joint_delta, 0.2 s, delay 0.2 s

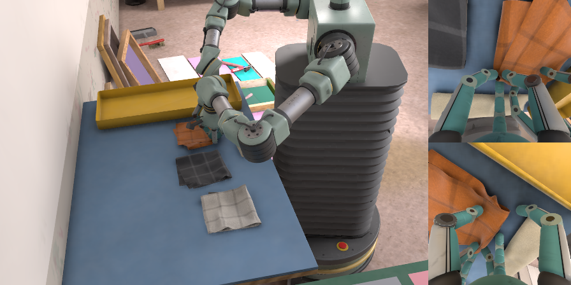R joints 99 -6 -118 85 -99 73 52, 448 100 15, 0 0 -100, -97 -24 0, 67, tips 0 -42 146, 36 21 146, -36 21 147. L joints 65 50 -73 118 -132 100 10, 430 191 22, 3 -22 -97, 92 -38 11, 11, tips 0 14 147, 11 -6 147, -12 -7 147. Torso joints 311. Base. Camera 268 1397 961, 11 -78 -62, -99 -9 -5

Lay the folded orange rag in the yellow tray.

R497499499495504502494501t500499500i500500500m501500500 L500497499499499500502489t500491499i493504499m508505499 B500500500
